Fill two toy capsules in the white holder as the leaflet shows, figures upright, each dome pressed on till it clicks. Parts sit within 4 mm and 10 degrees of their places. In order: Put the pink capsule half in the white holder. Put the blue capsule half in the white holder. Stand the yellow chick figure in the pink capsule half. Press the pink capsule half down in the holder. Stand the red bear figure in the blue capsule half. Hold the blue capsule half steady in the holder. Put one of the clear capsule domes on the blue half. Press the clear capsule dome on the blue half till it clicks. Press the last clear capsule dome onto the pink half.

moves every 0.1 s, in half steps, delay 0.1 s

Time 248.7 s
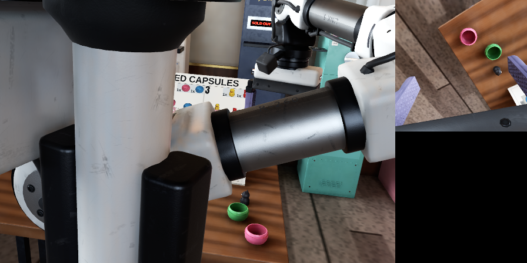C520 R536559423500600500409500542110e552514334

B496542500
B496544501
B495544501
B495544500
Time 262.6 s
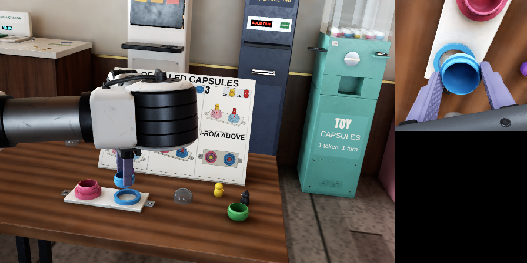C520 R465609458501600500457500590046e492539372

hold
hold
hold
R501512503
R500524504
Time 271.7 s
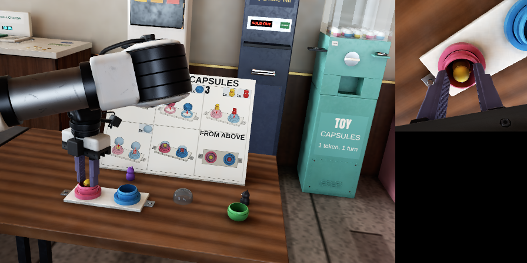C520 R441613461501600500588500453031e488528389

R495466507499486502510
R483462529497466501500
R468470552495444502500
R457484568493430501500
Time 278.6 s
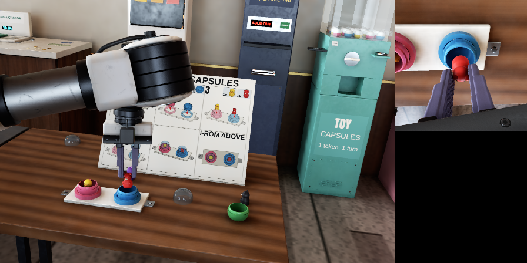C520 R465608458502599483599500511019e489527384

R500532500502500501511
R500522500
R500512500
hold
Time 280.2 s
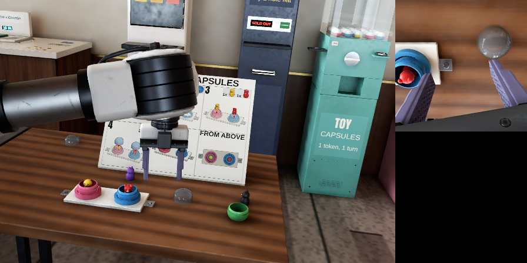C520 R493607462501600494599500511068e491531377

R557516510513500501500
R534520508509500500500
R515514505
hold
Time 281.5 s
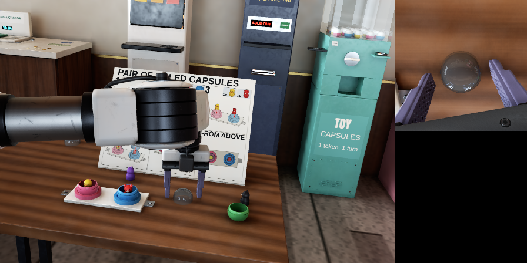C520 R499620464500600500599500511064e492540376

hold
hold
hold
hold
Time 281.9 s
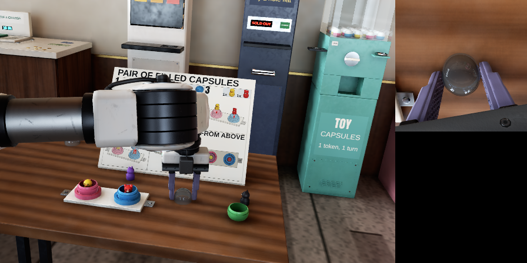C520 R499621464500600500599500511045e492540376

hold
R500482500
R496462498
R486440498
R471430496
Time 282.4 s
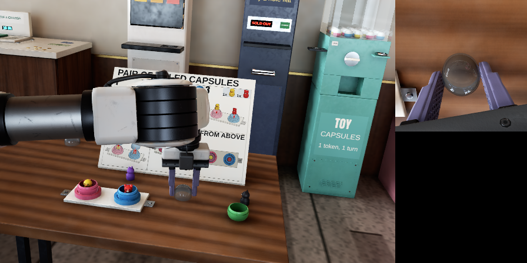C520 R499615463500600500599500511045e492536375

R445440491
R423458486
R411478485
R406492485
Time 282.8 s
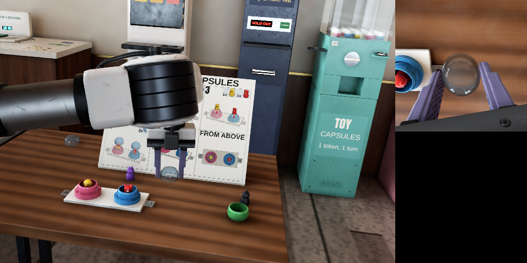C520 R483604461501600500599499511045e491528372

R414504486
R427508487
R448512490
R468514494
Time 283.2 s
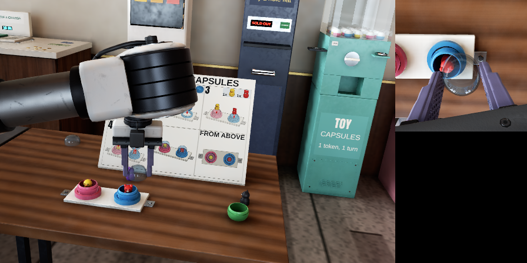C520 R468605458501600500599499511045e490526372

R486510498
R496504500
hold
hold
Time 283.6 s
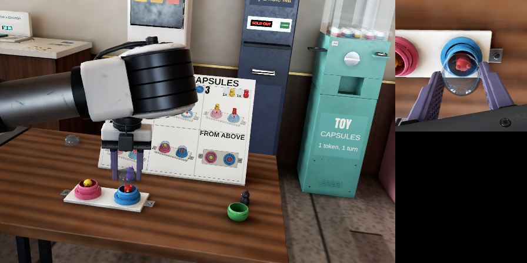C520 R465606457500600500599500511046e491527373

R502512501
R504524500
R503526499
R500522500
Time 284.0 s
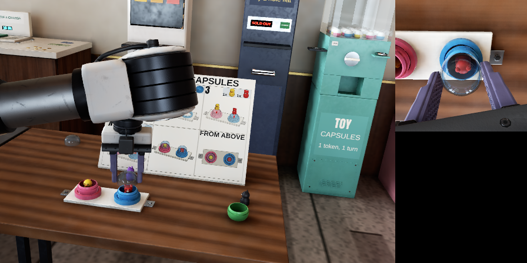C520 R466610457500600500599500511049e491529373

R500518500
R500514500
R500514500
R500516500
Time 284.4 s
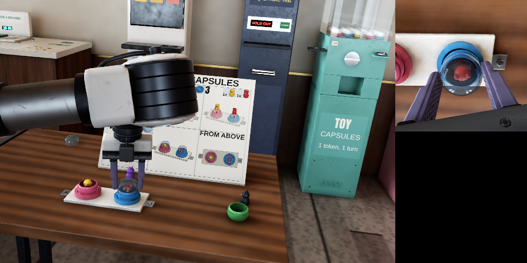C520 R466613457500600500599500511049e491531374

R500518500
R500522500
R500524500e503520497
hold
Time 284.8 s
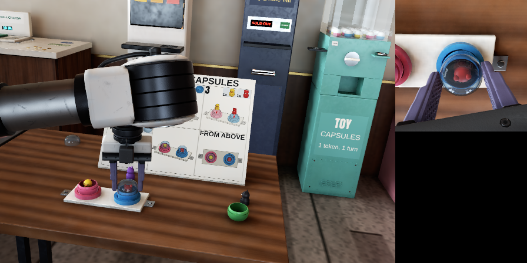C520 R466614457501600500599499511050e491532374

R500516500
R500508500
R500498500
R500490500
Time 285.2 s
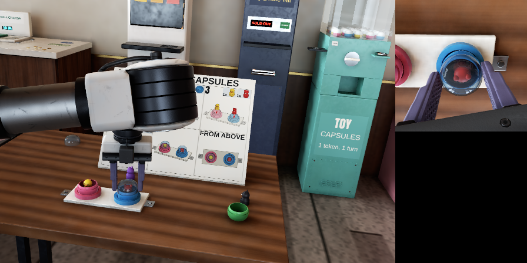C520 R466614457500600500599500511050e491532374

R500490500
hold
hold
hold
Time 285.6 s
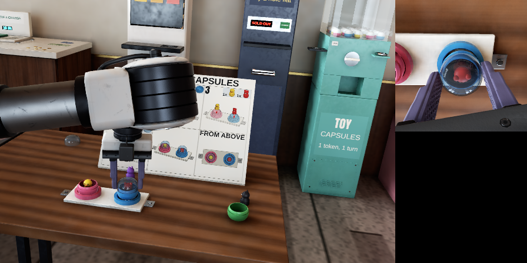C520 R466612457500600500599500511050e491531373

R498504499
R498508499500500500514
hold
R499504502
hold
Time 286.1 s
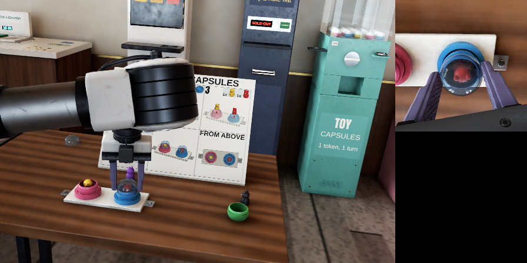C520 R465614457500600500599500511062e491532374

hold
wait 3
R501500498500500500475
hold
hold
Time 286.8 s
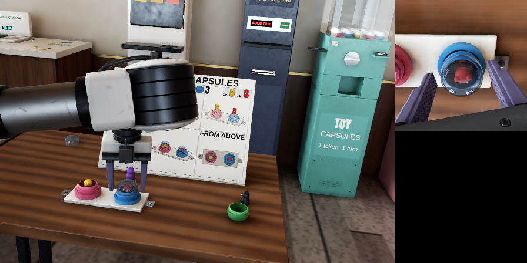C520 R465614457500600500599500511064e491532374

hold
hold
hold
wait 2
R500498500500506500500
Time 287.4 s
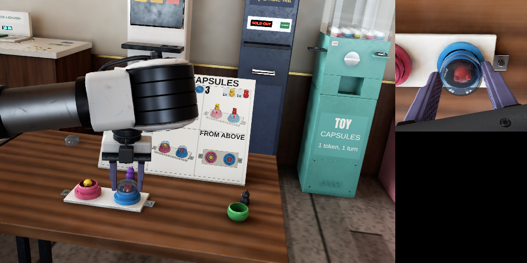C520 R465614457500600500599500511050e491532374

R500494500500512500500
R500496500500520500500
R499498502500524500500
R499502502500518500500
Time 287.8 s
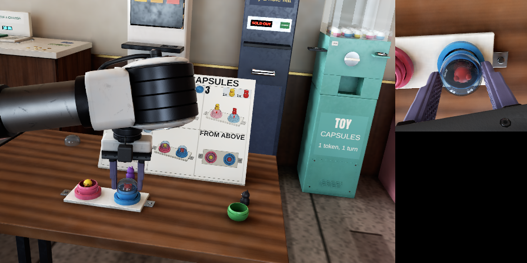C520 R465613457500600500600500497050e491531374

R500506500500506500514
hold
hold
hold
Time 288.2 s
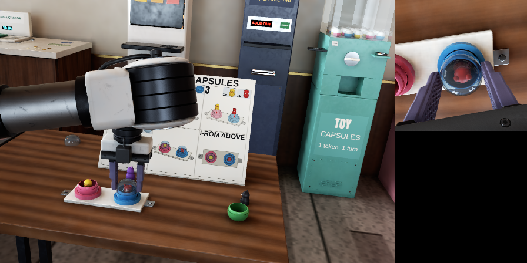C520 R465614457500600500600500495054e491531374

hold
hold
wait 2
R500480500
R496460505500500500504
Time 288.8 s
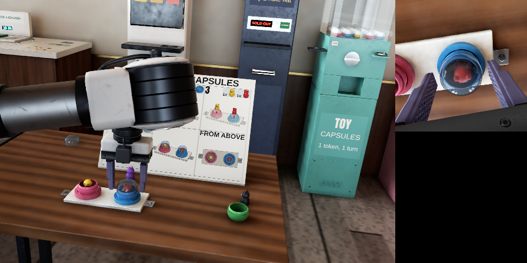C520 R465613457500600500600500495064e491530374

R478452521
R460456541
R444470558
R432486569
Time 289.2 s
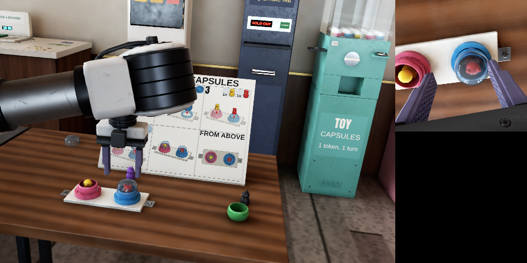C520 R457603465500600500600500495068e489526382

R428494573
R428498573
R428500573
R428502573
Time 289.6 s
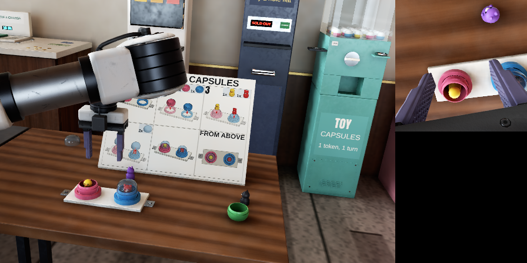C520 R444603479500600500600500495068e483527402

R430502574
R432500575
R437500579
R441500583
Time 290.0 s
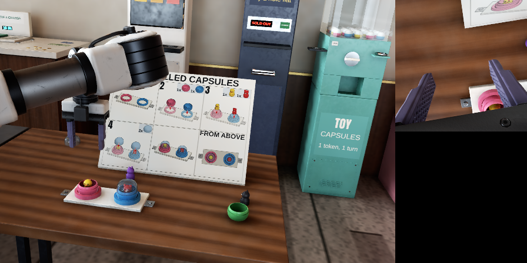C520 R428603495500600500600500495068e473529421

R447500586
R450500589503500499500
R455500592
R459502593
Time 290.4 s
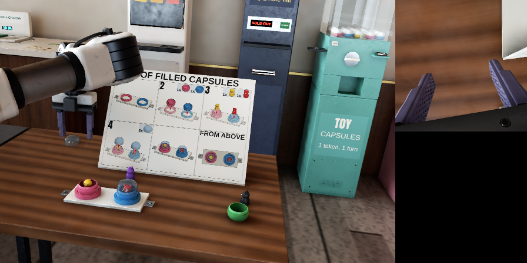C520 R415603516500600500600500495068e458533437

R462504595
R465510594
R469518585
R474526569
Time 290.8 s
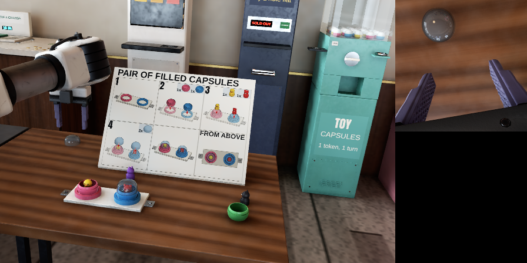C520 R407605536499600499600501494068e437539451

R485530544
R495528522
R502518510
hold
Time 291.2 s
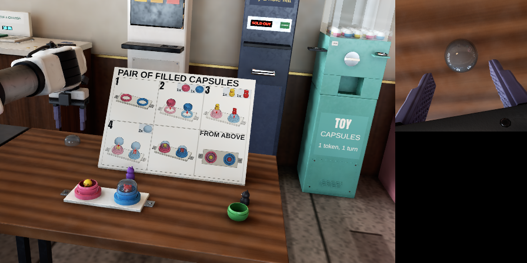C520 R405610542500600500600500494068e428544454

hold
hold
R499520502
R499540502
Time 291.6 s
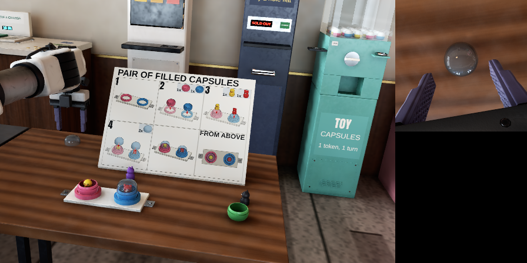C520 R405612542500600500600500494068e427545454

R499546502
R500538500501500498471
R500526500
R500516500500500500500
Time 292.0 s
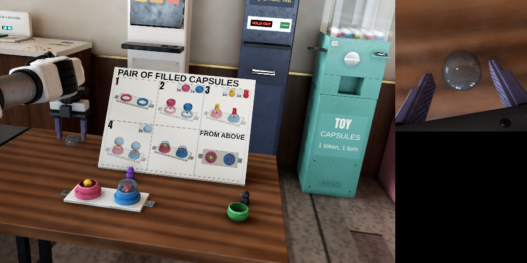C520 R404620542500600501600500494068e426549455

hold
hold
R500500500
hold
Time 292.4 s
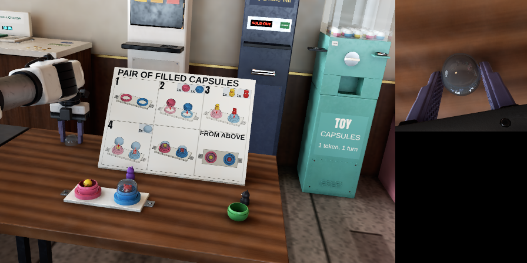C520 R404621542500600500600500494045e426550455

hold
hold
R500478500
R502456496
R509434480
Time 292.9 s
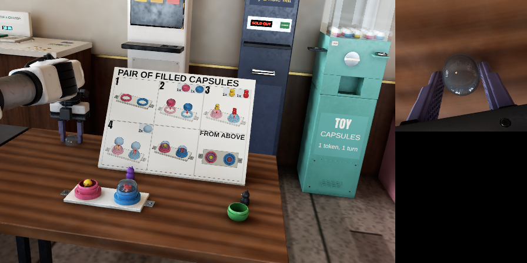C520 R404618542500600501600500495045e427547455

R517426462
R531440435
R537464411
R542484400
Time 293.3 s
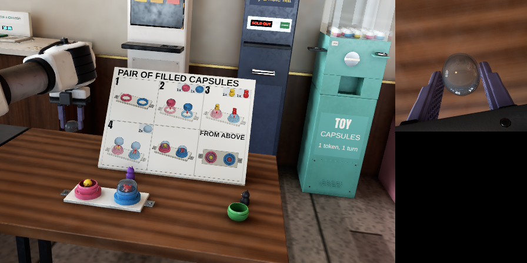C520 R409605532501600501600499495045e447536446

R542494396
R542500394
R544502395
R544500397
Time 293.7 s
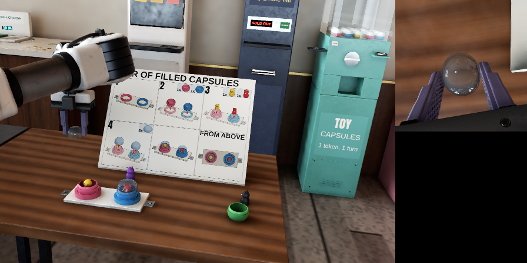C520 R419603510501600501600499495045e466531430

R544500397
R544500397
R544500397
R544502397
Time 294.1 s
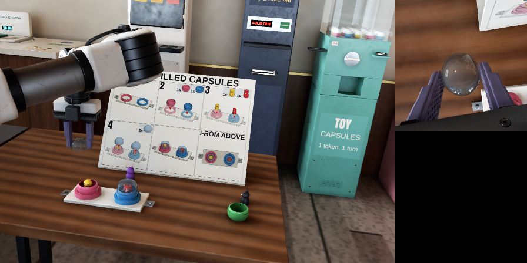C520 R430603485501600501600499495045e479527411

R543504399
R537506407e536500409
R533508421e527504420
R525512443499500502500e518504440
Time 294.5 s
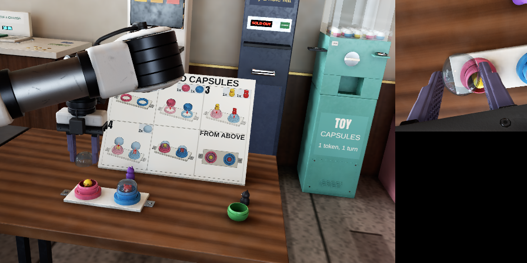C520 R438604465501600501600499495045e487525391

R515514465e509502465
R505510483
hold
hold
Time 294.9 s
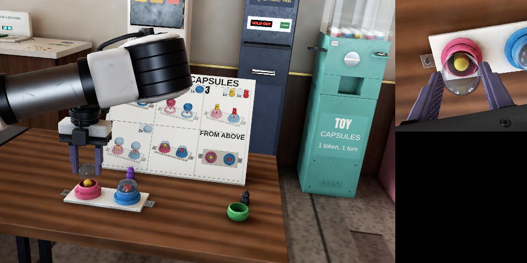C520 R440606461500600501600500495045e488526386

hold
R502514501
R502526501
R499526502
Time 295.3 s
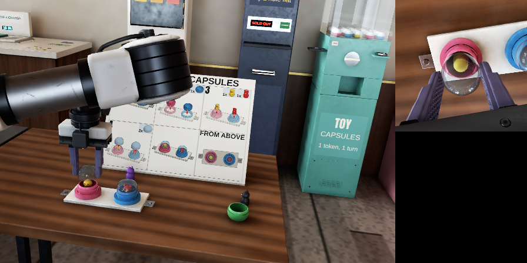C520 R441610461500600501600500495046e489527387

R499520502
R500518500
R500516500
R500514500
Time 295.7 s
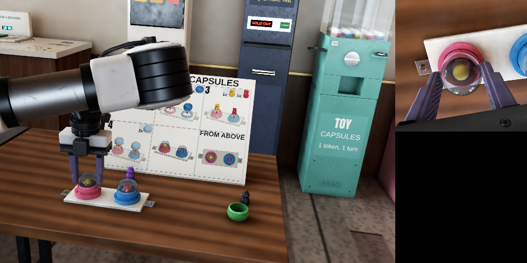C520 R441613461500600501600500495049e489529388

R500514500
R500518500
R500524500
R501524498
